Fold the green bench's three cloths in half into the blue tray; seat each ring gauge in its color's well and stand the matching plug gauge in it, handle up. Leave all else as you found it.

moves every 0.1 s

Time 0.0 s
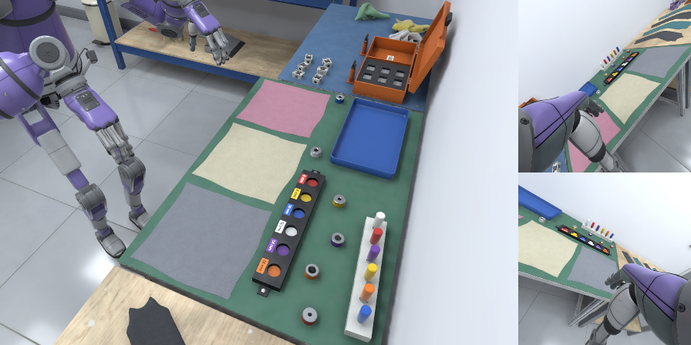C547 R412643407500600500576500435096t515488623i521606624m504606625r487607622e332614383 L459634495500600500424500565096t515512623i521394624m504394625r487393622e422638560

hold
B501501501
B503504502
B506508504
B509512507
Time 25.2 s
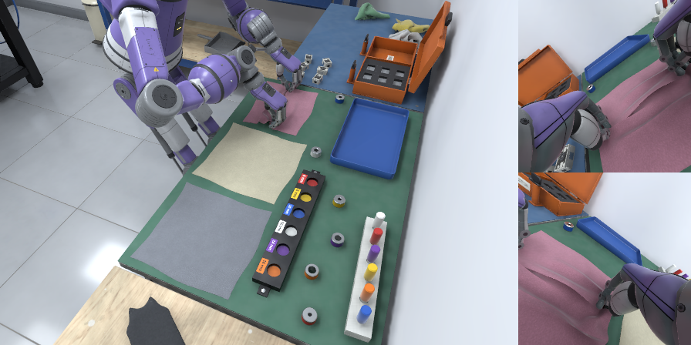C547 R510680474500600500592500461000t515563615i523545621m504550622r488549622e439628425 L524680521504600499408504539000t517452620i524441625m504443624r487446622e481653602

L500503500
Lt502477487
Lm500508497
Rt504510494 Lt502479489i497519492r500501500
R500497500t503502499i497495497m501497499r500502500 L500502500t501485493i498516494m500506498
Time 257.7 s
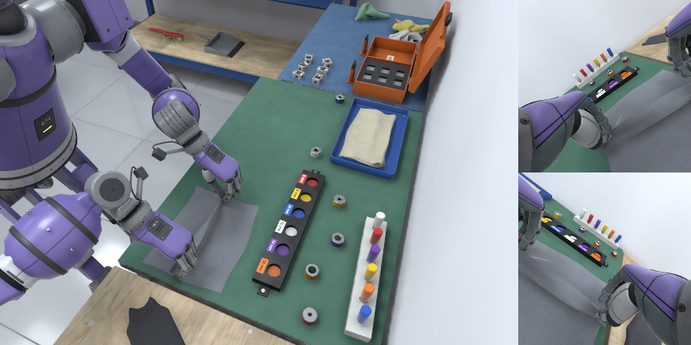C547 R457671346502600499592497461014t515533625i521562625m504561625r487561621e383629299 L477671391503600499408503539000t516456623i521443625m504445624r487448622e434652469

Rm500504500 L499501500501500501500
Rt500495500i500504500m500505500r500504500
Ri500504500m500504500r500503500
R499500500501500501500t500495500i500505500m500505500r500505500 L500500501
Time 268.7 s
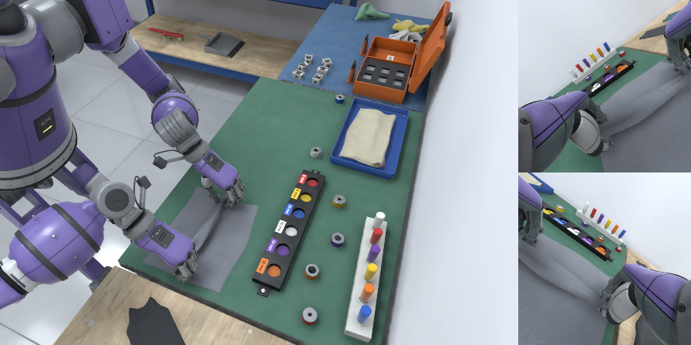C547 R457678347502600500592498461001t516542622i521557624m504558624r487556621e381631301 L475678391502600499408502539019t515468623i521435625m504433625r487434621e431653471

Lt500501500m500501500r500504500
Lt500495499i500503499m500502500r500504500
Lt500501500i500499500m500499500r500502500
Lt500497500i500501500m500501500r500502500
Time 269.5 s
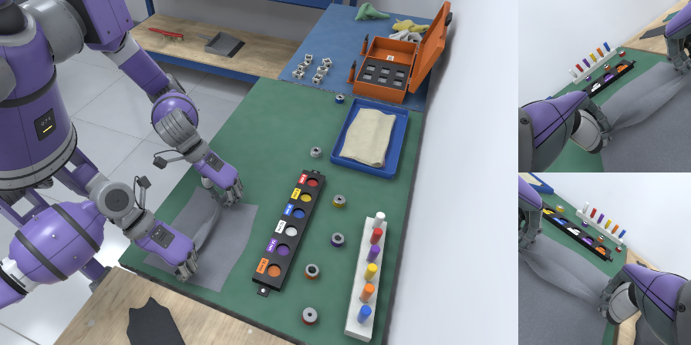C547 R457678347502600500592498461001t516542622i521557624m504558624r487556621e381631301 L475678391502600499408502539006t516460622i521441624m504437624r487440621e431653471

Lt500498500m500502500r500502500
Li500502500
Lt500498499m500502500r500502500
Lt500497499i500503500m500502500r500502500
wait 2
Lt500496499i500503499m500502500r500501500
hold
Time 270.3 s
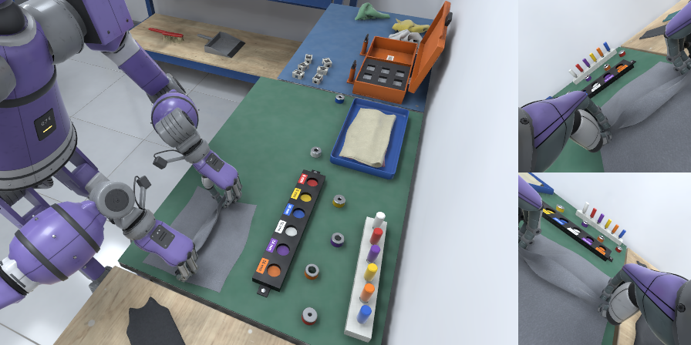C547 R457678347502600500592498461001t516542622i521557624m504558624r487556621e381631301 L475678391502600499408502539001t516458622i521443625m504441624r487444622e431653471

Li500504499r500501500
Lr500501500
Lt500495499m500501500r500501500
Lm500502500r500501500
Lr500501500
Lt500494498i499505498r500502500
Li499506498m500502499
R500499500 L500499500
R500497500 L500497500
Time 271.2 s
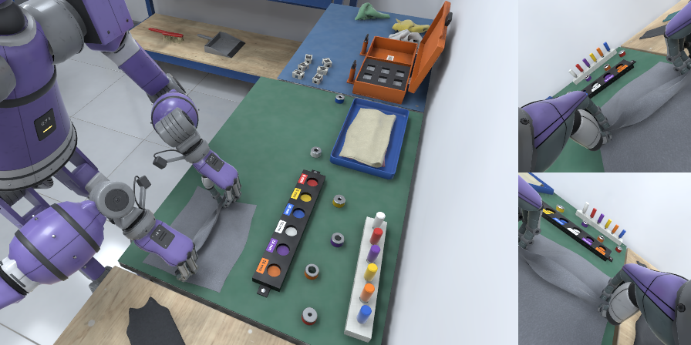C547 R457678347502600500592498461001t516542622i521557624m504558624r487556621e381631301 L475678391502600499408502539000t516458623i521443625m504443625r487447622e431653471

R500495500499500499500 L501495500
R501493500 L501494500499500499500
R501492500 L501493500
R501492500500500499500 L501492500
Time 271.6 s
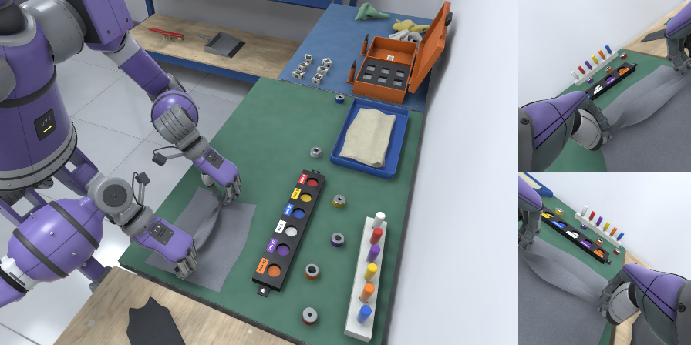C547 R457675347503600499592497461000t516542622i521557624m504558624r487556621e382631300 L476675391503600499408503539000t516458623i521443625m504443625r487447622e432652471

R501492499 L501492500500500499500
R501491499499500499500 L501492500
R501490500499500498500 L502491500499500498500
R502490500499500498500 L503490499499500498500
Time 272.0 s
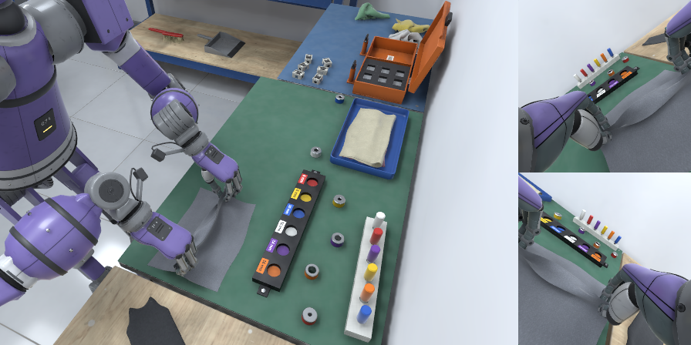C547 R457671346505600498592494461000t516542622i521557624m504558624r487556621e382630300 L476671391505600498408505539000t516458623i521443625m504443625r487447622e433652470

R503488498499500498500e504494497 L504488499499500498500
R504487498499500498500 L504487498499500498500
R505486498499500497500 L505485498499500497500
R505485499499500497500 L505485498499500497500
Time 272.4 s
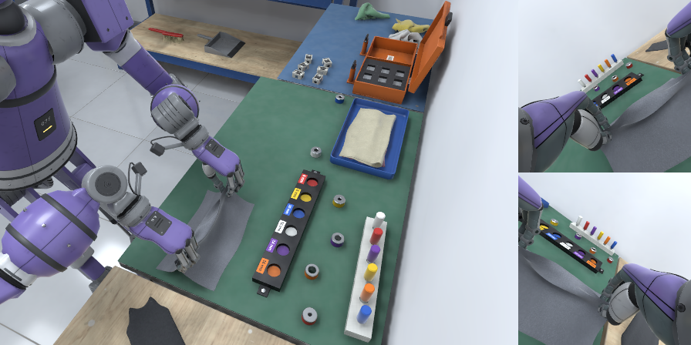C547 R459666346509600496592490461000t516542622i521557624m504558624r487556621e384628299 L478666390509600496408509539000t516458623i521443625m504443624r487447622e435652469

R505485498499500498500 L505485498499500497500
R505486498499500498500 L505486498499500497500
R505486498499500497500 L506486498499500498500
R506486497499500497500 L506487498499500498500e510496497
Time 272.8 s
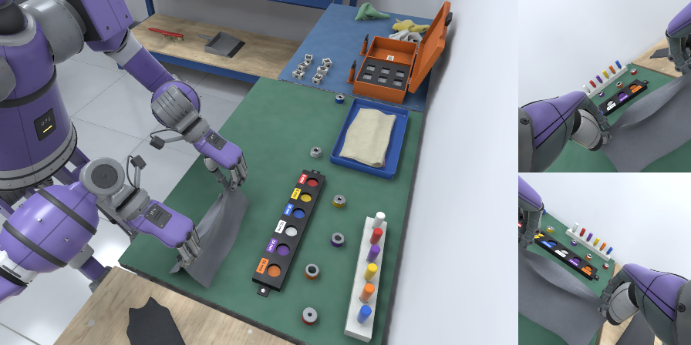C547 R462660345513599495591487461000t516542622i521557624m504558624r487556621e385627299 L481659389512599495409513539000t516458623i521443625m504443624r487447622e437651467

R507487496499500498500 L507487497499500498500
R508488497499500498500 L508487497499500497500
R508488497499500498500 L508488496499500498500
R508488496499500498500 L508489496499500498500
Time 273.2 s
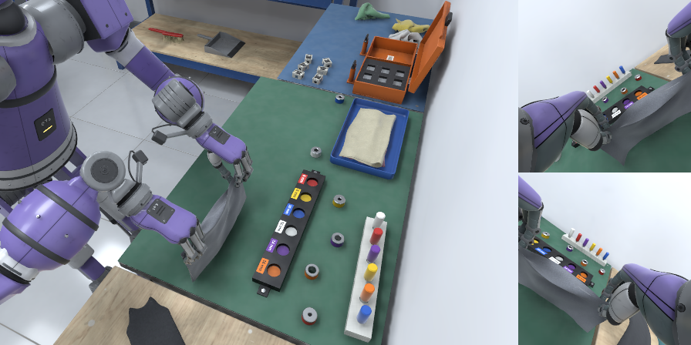C547 R465654343515599494591483461000t516542622i521557624m504558624r487556621e387625298 L484654388515599493409517539000t516458623i521443625m504443624r487447622e441650465

R508488496499500497500e505493497 L508488496499500498500
R508488497499500497500 L508488497499500497500
R508488497499500498500 L508488497
R508488496499500498500 L509488497499500498500
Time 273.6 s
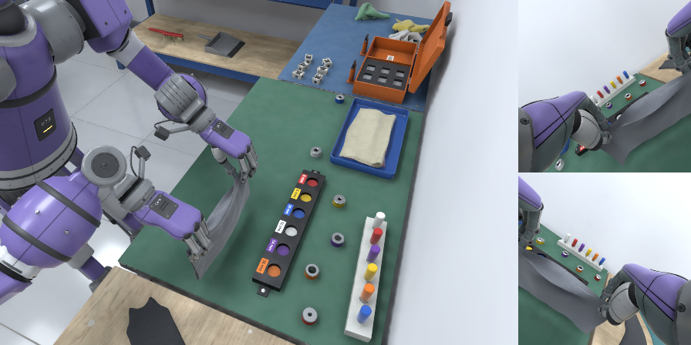C547 R469649342519598492590480461000t516542621i521557624m504558624r487556621e390623297 L488649386518598492410520539000t516458623i521443625m504443625r487447622e444648462

R508488496499500498500 L509488496499500498500
R508489497499500498500 L508489496499500498500
R507491498499500498500 L506490497499500498500
R505493498 L505493498499500498500
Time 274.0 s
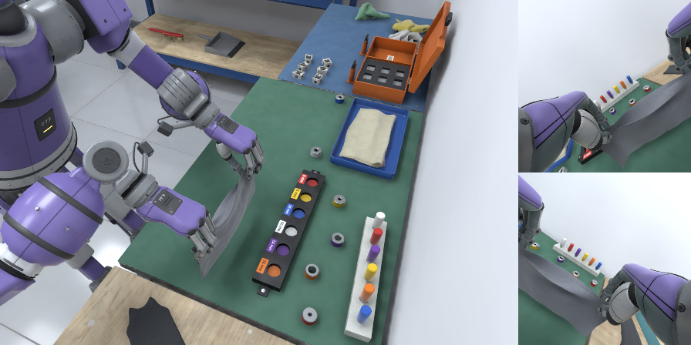C547 R472645340521597491589477462000t516542621i521557624m504558624r487556621e392621297 L491645385521597491411523538000t516458623i521443625m504443624r487447622e447647460

R503495498500500499500 L503495499
R502497499 L502497499
hold
hold
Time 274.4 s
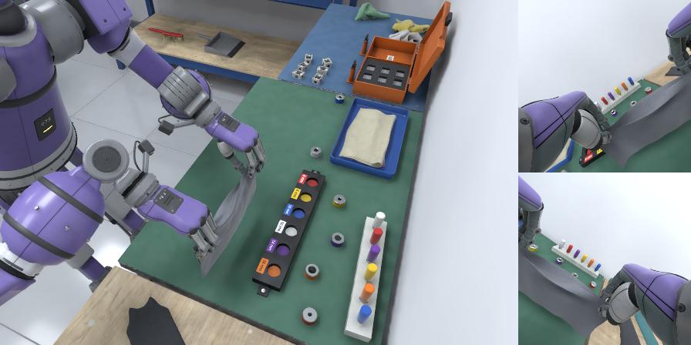C547 R473644340522597491589476462000t516542621i521557624m504558624r487556621e392621297 L492644385522597491411524538000t516458623i521443625m504443624r487447622e448647459

hold
hold
hold
hold
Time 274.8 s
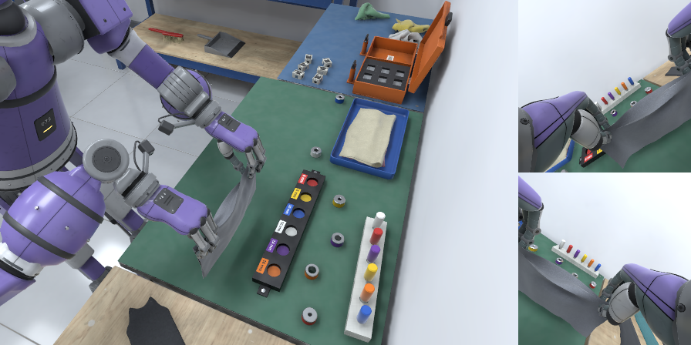C547 R473644340522597491589476462000t516542621i521557624m504558624r487556621e392621297 L492644385522597490411524538000t516458623i521443625m504443624r487447622e448647459

hold
hold
B500502500
B501505500
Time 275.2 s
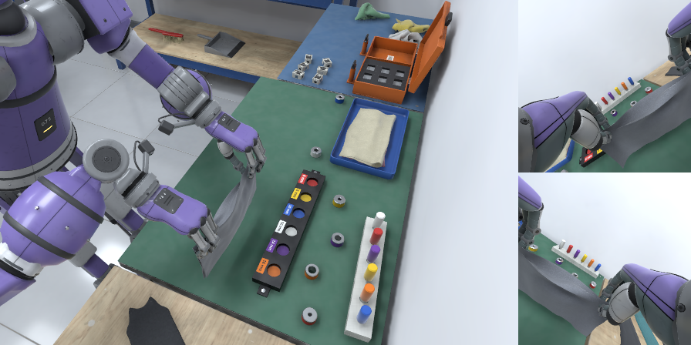C547 R473644340522597491589476462000t516542621i521557624m504558624r487556621e392621298 L492644385522597491411524538000t516458623i521443625m504443624r487447622e448647459

B501508500
B501510500
B502513500
B503516500
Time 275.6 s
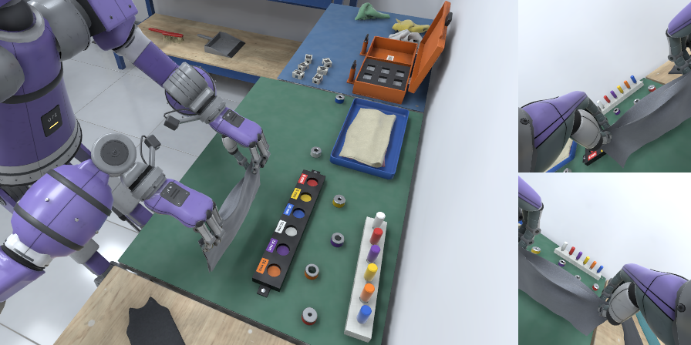C547 R475644344522597491589476462000t516542621i521557624m504558624r487556621e394621301 L494644388522597491411524538000t516458623i521443625m504443624r487447622e450647463

B503518500
B503521500
B503523500
B503526500
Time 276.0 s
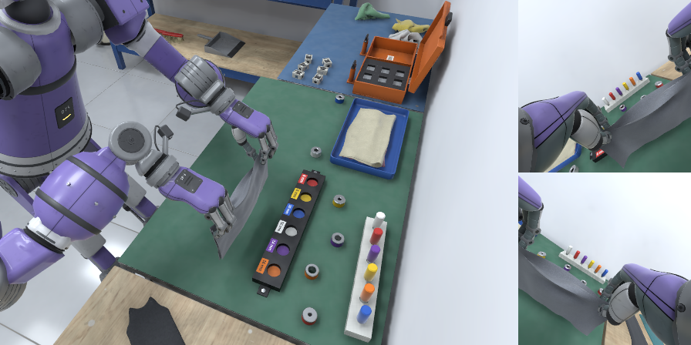C547 R480644352522597491589476462000t516542621i521557624m504558624r487556621e399621308 L499644397522597491411524538000t516458623i521443625m504443624r487447622e455647470

B503527500
B504530500
B505532501
B505534501
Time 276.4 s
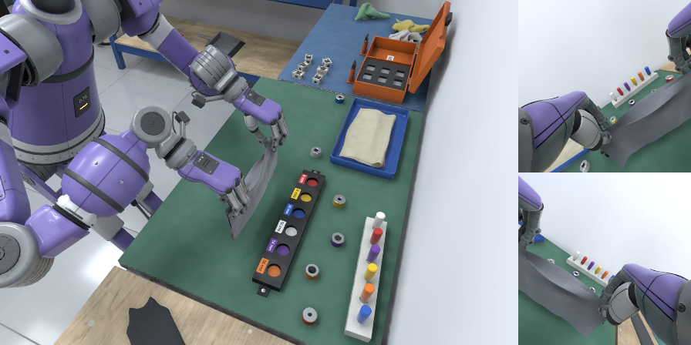C547 R487644363522597491589476462000t516542621i521557624m504558624r487556621e406621319 L506644408522597491411524538000t516458623i521443625m504443624r487447622e461647481

B505535500
B505536500
B505537500
B505539500
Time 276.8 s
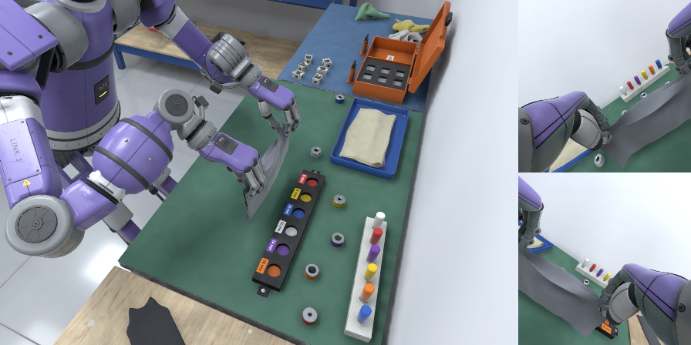C547 R495644376522597491589476462000t516542621i521557624m504558624r487556621e414621332 L514644421522597491411524538000t516458623i521443625m504443624r487447622e469647494

B506540500
B506541500
B506541500
B506541501
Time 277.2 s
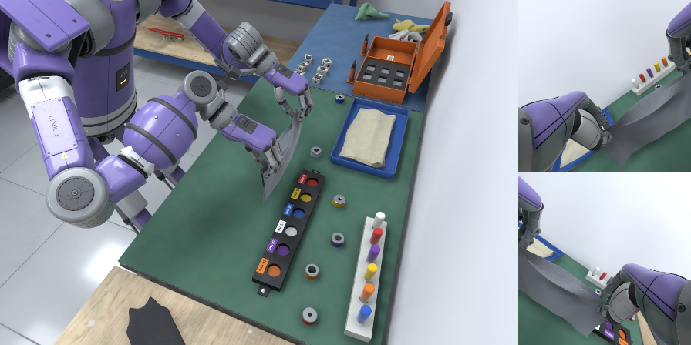C547 R504644391522597491589476462000t516542621i521557624m504558624r487556621e423621347 L523644436522597491411524538000t516458623i521443625m504443624r487447622e478647509

B506542501
B505541500
B505541500
B506541500
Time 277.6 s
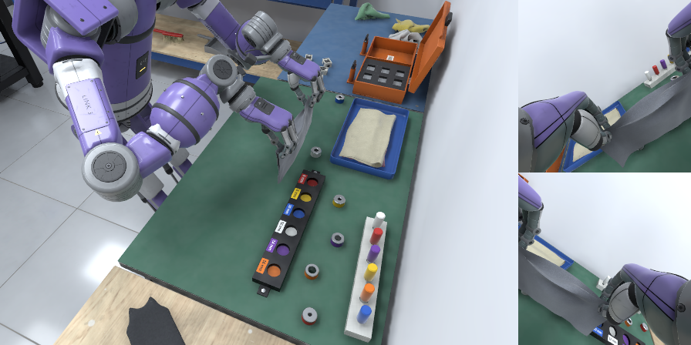C547 R512644405522597491589476462000t516542621i521557624m504558624r487556621e432621362 L531644449522597491411524538000t516458623i521443625m504443624r487447622e487647524

B506540500
B505539500
B505538500
B505537500
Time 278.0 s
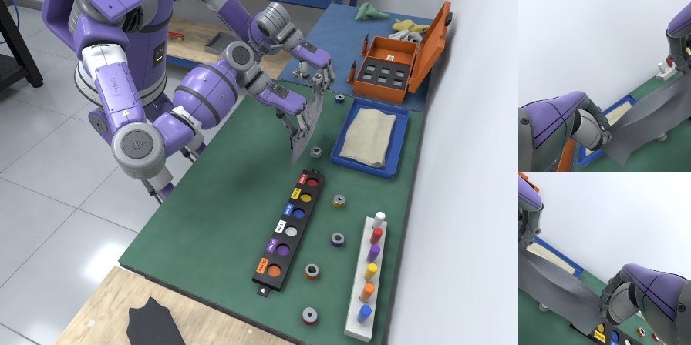C547 R522644421522597491589476462000t516542621i521557624m504558624r487556621e441621376 L541644465522597491411524538000t516458623i521443625m504443625r487447622e496647538

B505536501
B505534501
B505532500
B504531500
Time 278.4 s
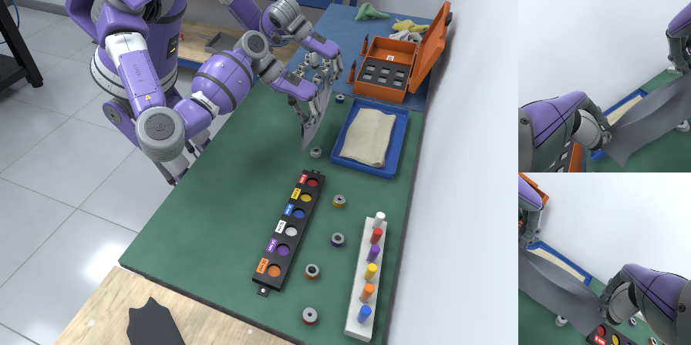C547 R530644433522597491589476462000t516542621i521557624m504558624r487556621e449621388 L549644478522597491411524538000t516458623i521443625m504443624r487447622e504647551

B504529500
B504527500
B504524500
B503522500
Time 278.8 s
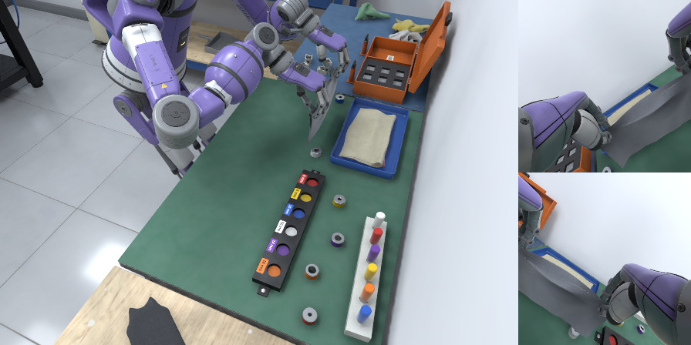C547 R535644441522597491589476462000t516542621i521557624m504558624r487556621e455621398 L554644486522597491411524538000t516458623i521443625m504443625r487447622e510647560

B502520500
B502517500
B502514500
B502512500
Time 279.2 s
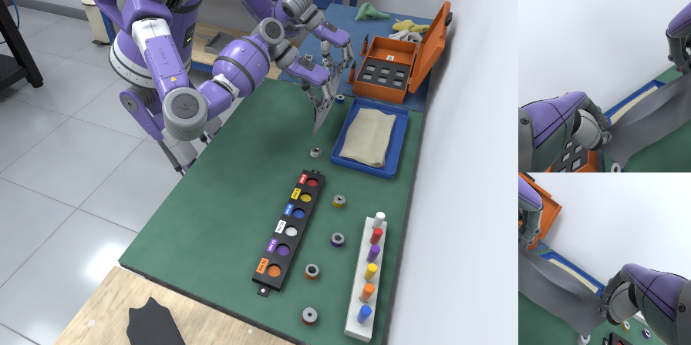C547 R539644448522597491589476462000t516542621i521557624m504558624r487556621e459621405 L558644493522597491411524538000t516458623i521443625m504443625r487447622e513647567

B501509500
B501506500
hold
hold
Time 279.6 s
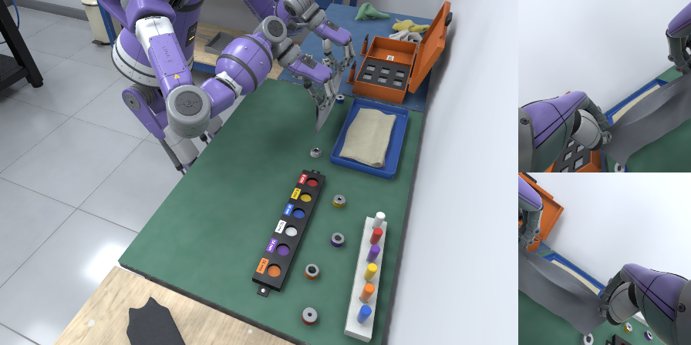C547 R540644450522597491589476462000t516542621i521557624m504558624r487556621e460621407 L559644495522597490411524538000t516458623i521443625m504443624r487447622e515647569

hold
hold
hold
hold
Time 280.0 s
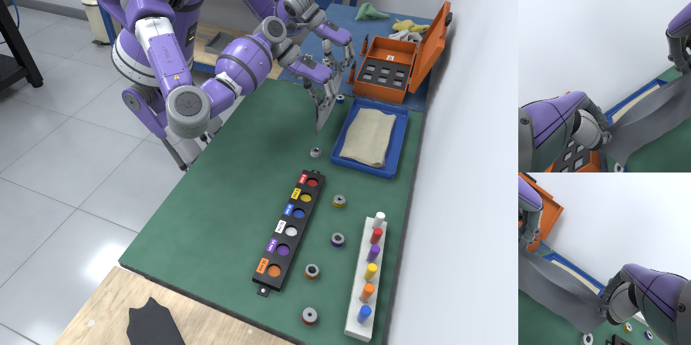C547 R540644450522597491589476462000t516542621i521557624m504558624r487556621e460621407 L559644495522597491411524538000t516458623i521443625m504443625r487447622e515647569

R502500499 L502500499
R505500497 L505500497
R510499495 L510499495
R515499493 L515499493
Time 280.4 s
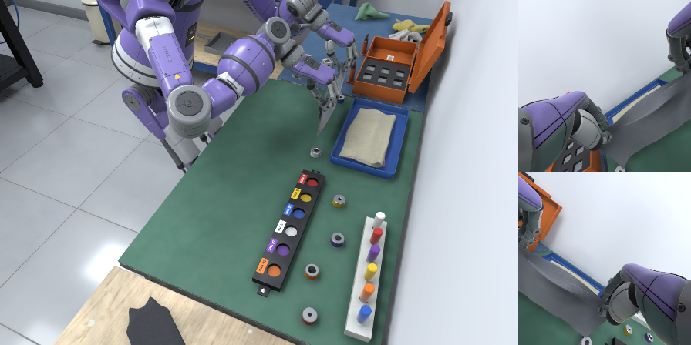C547 R543644449522597491589476462000t516542621i521557624m504558624r487556621e461621407 L562644493522597491411524538000t516458623i521443625m504443624r487447622e516646568

R519499491500500501500 L519499491500500501500
R521499489 L521499490
R522499488 L523499489
R523499489 L523500489
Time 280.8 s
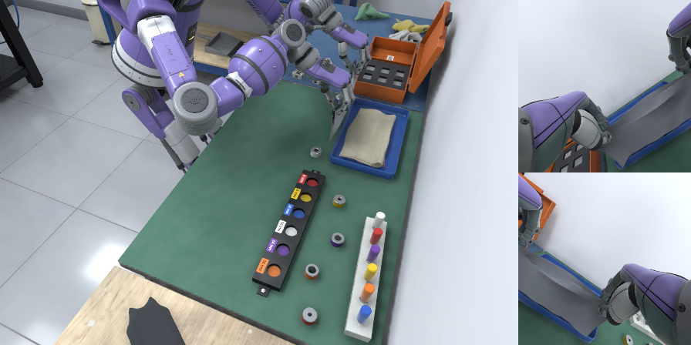C547 R552644444521597491590477462000t516542621i521557624m504558624r487556621e464619408 L571643489521597491410523538000t516458623i521443625m504443624r487447622e519644563

R525499489 L525499488
R525500489e512494503 L525500489
R526501488 L526500489
R526500489 L526500488
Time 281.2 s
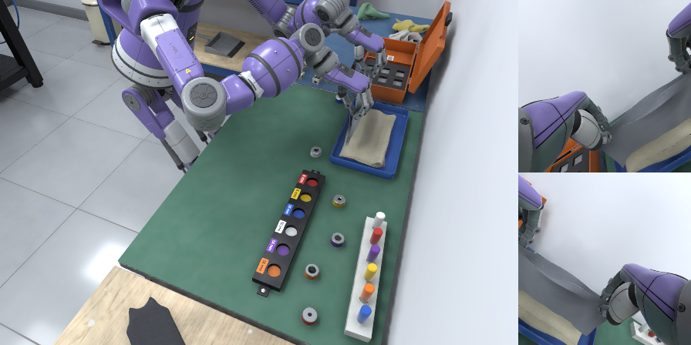C547 R561644440521597491590477462000t516542621i521557624m504558624r487556621e469618410 L580644485521597491410522538000t516458623i521443625m504443624r487447622e523641558

R527500488 L527500488
R527500488500500499500 L527501489499500499500
R525501489 L526501490
R524500490499500498500 L525501490500500498500e509488491
